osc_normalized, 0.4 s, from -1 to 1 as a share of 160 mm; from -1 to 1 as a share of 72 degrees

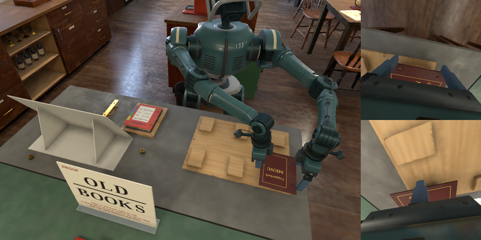R 554 127 56, 4 14 -99, -96 29 0, 0. L 595 272 57, -2 -6 -100, 96 -28 0, 110. Base. Camera 1156 -153 820, -74 -3 -67, -5 100 1

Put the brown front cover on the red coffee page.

[0.000, 0.000, 0.000, 0.000, 0.000, 0.000, 1.00, 0.000, 0.000, 0.000, 0.000, 0.000, 0.000, -0.99, -0.062, -0.282, -0.096]
